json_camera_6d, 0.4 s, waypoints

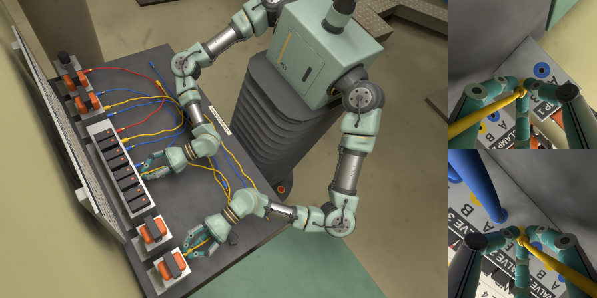R -266 84 955, -90 44 0, 44 89 -7, 10, tips 0 -12 147, 11 6 147, -12 7 147. L -105 317 858, -75 65 -9, 58 60 -55, 11, tips 0 10 146, 12 -7 146, -14 -8 146. Base. Camera 962, 15 -47 -87
{"right": {"position": [-0.266, 0.084, 0.955], "rotation": [0.030, 0.064, 0.998, 0.443, 0.894, -0.070], "gripper": 0.010, "thumb": [0.000, -0.012, 0.147], "index": [0.011, 0.006, 0.147], "middle": [-0.012, 0.007, 0.147]}, "left": {"position": [-0.105, 0.317, 0.858], "rotation": [0.307, 0.467, 0.829, 0.580, 0.599, -0.552], "gripper": 0.011, "thumb": [0.000, 0.010, 0.146], "index": [0.012, -0.007, 0.146], "middle": [-0.014, -0.008, 0.146]}, "base": [0.000, 0.000, 0.000]}

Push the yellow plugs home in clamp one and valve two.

{"right": {"position": [-0.269, 0.086, 0.952], "rotation": [0.031, 0.063, 0.997, 0.443, 0.894, -0.071], "gripper": 0.006, "thumb": [0.000, 0.006, 0.137], "index": [-0.012, -0.007, 0.131], "middle": [0.012, -0.006, 0.132]}, "left": {"position": [-0.109, 0.319, 0.856], "rotation": [0.308, 0.467, 0.829, 0.579, 0.599, -0.553], "gripper": 0.000, "thumb": [0.000, -0.008, 0.135], "index": [-0.012, 0.007, 0.130], "middle": [0.010, 0.006, 0.131]}, "base": [0.000, 0.000, 0.000]}
